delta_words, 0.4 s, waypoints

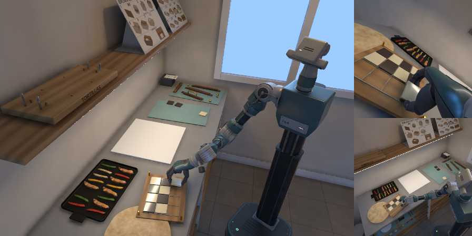R 32 958 912, -19 98 -9, -98 -18 11, 47, tips 15 15 125, 24 77 126, 7 78 125, -10 43 56, -22 42 51. Base. Camera 1009, 2 53 84, 100 -3 0

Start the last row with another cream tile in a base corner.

R right 3 down 6 away 4 tipaway 0 close 15t501514498i499493499m500494499r500500500l500500500 B500500500
